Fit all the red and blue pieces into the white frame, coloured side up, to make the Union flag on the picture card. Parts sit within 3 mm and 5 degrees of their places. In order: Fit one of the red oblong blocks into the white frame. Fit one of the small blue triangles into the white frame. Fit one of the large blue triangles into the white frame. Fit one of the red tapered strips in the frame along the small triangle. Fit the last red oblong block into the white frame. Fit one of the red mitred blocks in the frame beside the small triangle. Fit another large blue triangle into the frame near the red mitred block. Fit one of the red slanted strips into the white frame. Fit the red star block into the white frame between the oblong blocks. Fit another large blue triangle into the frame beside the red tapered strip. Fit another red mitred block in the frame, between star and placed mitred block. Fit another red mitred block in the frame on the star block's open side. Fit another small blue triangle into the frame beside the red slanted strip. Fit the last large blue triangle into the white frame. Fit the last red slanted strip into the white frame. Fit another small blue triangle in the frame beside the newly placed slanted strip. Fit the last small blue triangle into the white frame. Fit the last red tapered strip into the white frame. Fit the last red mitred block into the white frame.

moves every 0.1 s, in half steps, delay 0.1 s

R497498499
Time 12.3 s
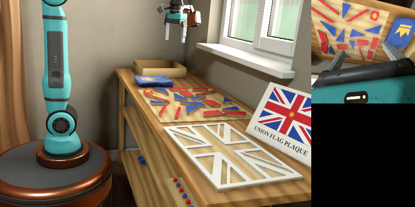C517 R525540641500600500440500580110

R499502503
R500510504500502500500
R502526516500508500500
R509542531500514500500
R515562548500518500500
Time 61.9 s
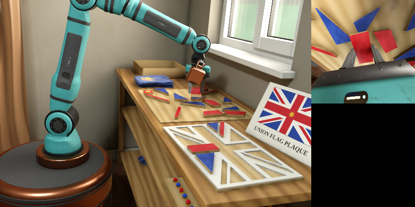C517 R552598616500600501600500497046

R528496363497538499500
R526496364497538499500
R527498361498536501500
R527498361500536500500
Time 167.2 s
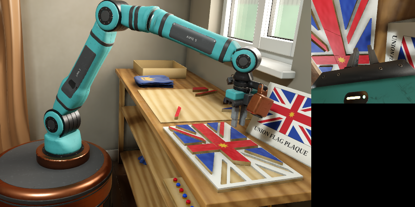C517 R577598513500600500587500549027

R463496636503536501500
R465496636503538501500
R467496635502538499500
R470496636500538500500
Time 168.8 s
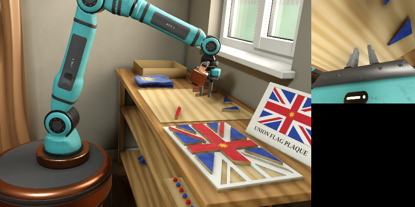C517 R562597606500600499593500463027

R500498641502538499500
R501502638502538499500
R503508628502536499500
R504512615502536499500
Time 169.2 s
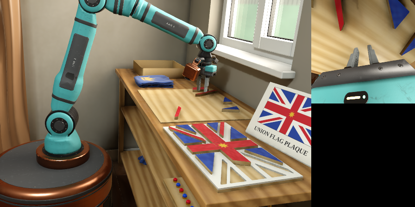C517 R562598629500600499583499444027

R504516594502532499500
R505518574503528501500
R503518549503520501500
R501518530502512499500
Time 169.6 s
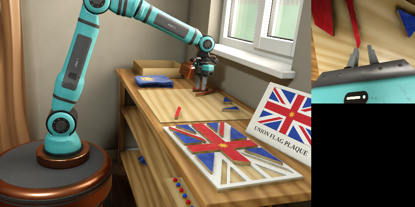C517 R563600646500600499570499429027

R499512513500506500500
R498508505
hold
hold
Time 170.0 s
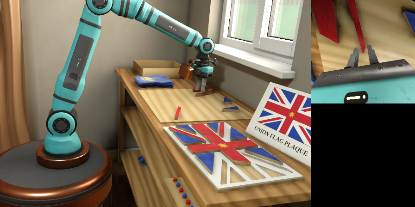C517 R563603650500600500566500425027

R498498501
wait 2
R498506501
R498514501
R498520501
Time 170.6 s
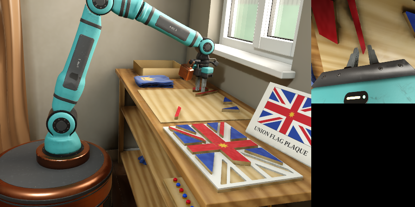C517 R563604650500600500566500425027

R498520501
R497516499
R497512499
hold
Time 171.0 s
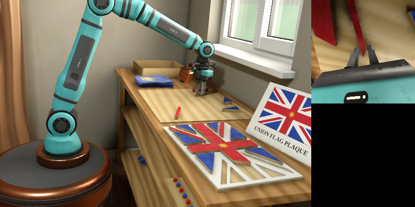C517 R563608650500600500566500425027

R498502501
hold
R498498501500500500473
hold
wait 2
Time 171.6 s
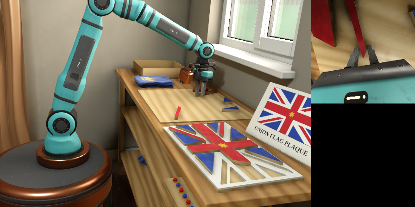C517 R563609650500600500566500425027

hold
hold
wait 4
R498490501
R497482499
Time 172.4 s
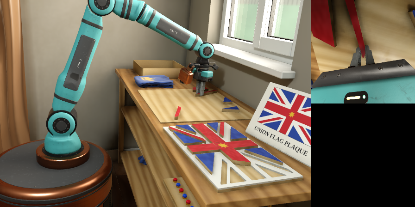C517 R563609650499600500566500425014

R497468497
R496458491502496499500
R497452471502490499500
R499452444500482500500
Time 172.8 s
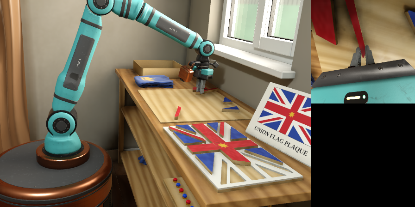C517 R563605650500600500567500425014

R500458411499474498500
R500468385499470498500
R500480368499468498500
R501490361498468501500
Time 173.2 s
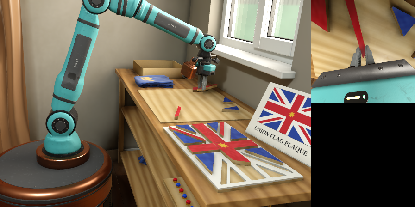C517 R563598638500600501576500435014

R504494358498468501500
R506496357498468501500
R508496356499468498500
R508498358497468499500
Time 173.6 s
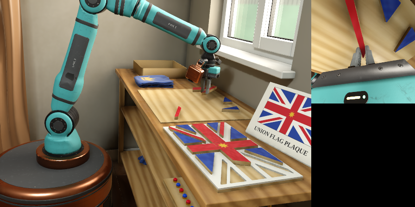C517 R564597614500600501586501450014

R510498357497468499500
R513498358497468499500
R515498358499468498500
R515498358500468500500
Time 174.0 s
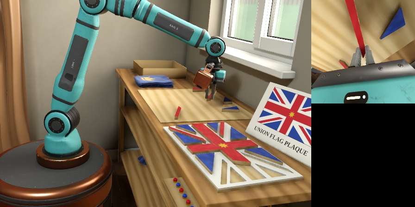C517 R566597591500600501594500467014

R515498359498468501500
R520498360498468501500
R522498359497466499500
R524498358499466498500
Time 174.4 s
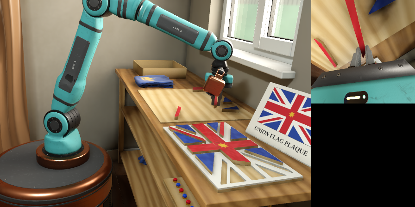C517 R568597568499600501599501485014

R524498360499468498500
R525498362497468499500
R527496361497468499500
R530498362497468499500
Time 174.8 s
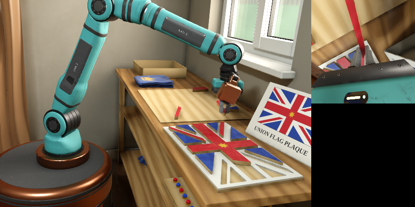C517 R573597545500600501600500504014

R531496361500468500500
R532498363500468500500
R534498363500468500500
R535498364499468498500
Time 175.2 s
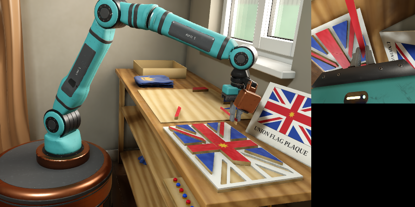C517 R578597522500600501597500523014

R537498364499468498500
R539498363499468498500
R541498364497468499500
R544498365498468501500
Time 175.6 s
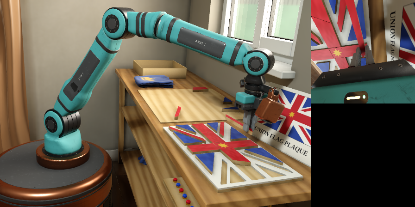C517 R583597502500600501592500538014

R545500367498468501500
R543502370500468500500
R541508379499468498500
R537510391499468498500
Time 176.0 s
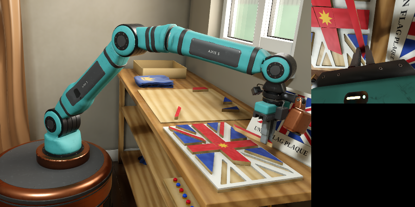C517 R592598477499600500582501557014

R531514413499470498500
R524516434500474500500
R517516456500482500500
R509514475500490500500
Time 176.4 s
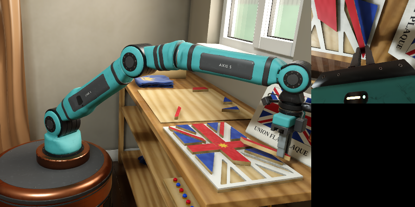C517 R597600460500600500571500570014

R504510488
R500506496
hold
R498500501
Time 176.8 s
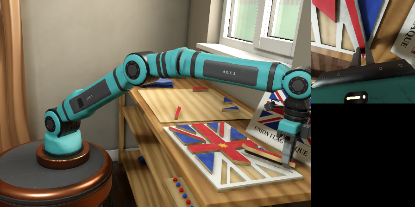C517 R599603457500600500568500573014

hold
hold
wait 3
R496496502500498500500
hold
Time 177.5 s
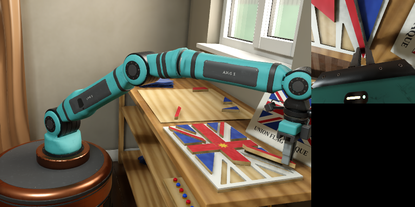C517 R599603457500600500568500573014

hold
hold
R496502500499498498500
R496506500499496498500
R496512500
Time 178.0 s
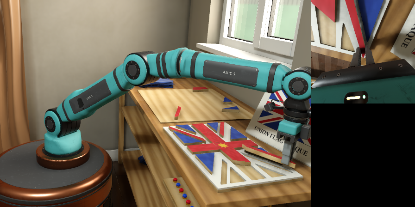C517 R599603457500600500567500574014

R496514502500496500500
R498516501
R498512501
R498510501
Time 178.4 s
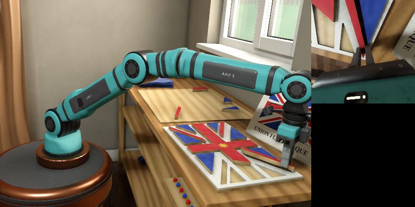C517 R599606457500600500566500576014

R496508502500500500510
R496504502500500500507
hold
hold
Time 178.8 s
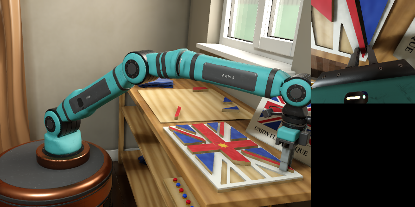C517 R599608457500600500565500576022

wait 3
R498490501
R498482501
R494470502
R488462507500494500500
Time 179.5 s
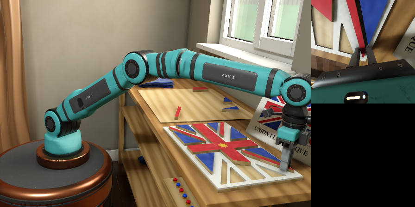C517 R599607457500600500565500576021

R472454520500484500500
R453452539500472500540
R428458562500460500540
R411466582500454500540
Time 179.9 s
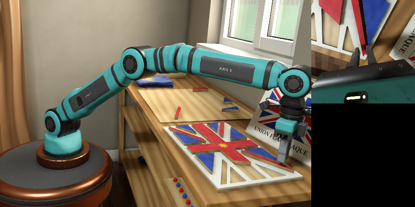C517 R595601460500600500560500580021

R403480594500450500540
R404488602502450499540
R409494605502450499527
R414496607502450499500
